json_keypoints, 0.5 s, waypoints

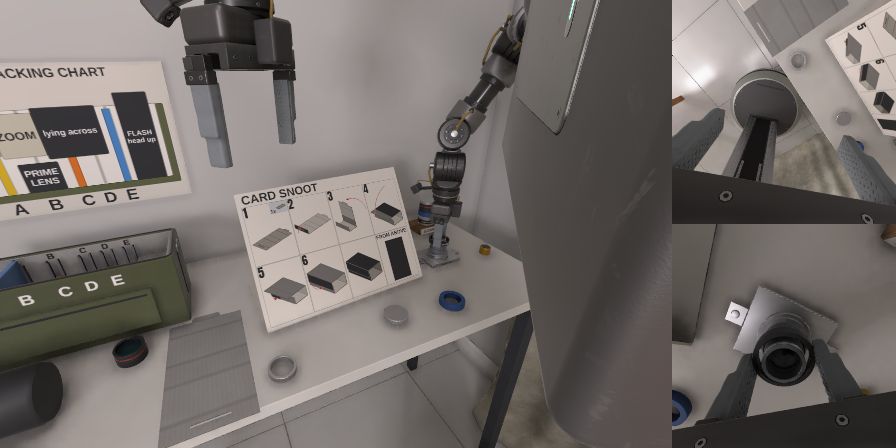R 216 -592 65, 0 1 -100, -7 -100 -1, 54. L 384 -50 425, 0 0 -100, 0 -100 0, 110. Base. Camera 160 239 492, 37 -82 -43, -91 -40 -3
{"right": {"points": [216.2, -592.5, 185.0, 218.7, -554.7, 65.3, 213.3, -628.7, 64.8]}, "left": {"points": [384.2, -49.8, 545.0, 384.1, -114.6, 424.9, 384.1, 15.4, 425.1]}, "base": [0.0, 0.0, 0.000]}

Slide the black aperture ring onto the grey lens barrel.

{"right": {"points": [217.7, -592.3, 168.0, 220.0, -559.4, 48.2, 215.3, -623.9, 47.9]}, "left": {"points": [384.4, -49.6, 545.2, 384.1, -114.4, 425.1, 384.0, 15.6, 425.2]}, "base": [-0.1, 0.0, 0.000]}
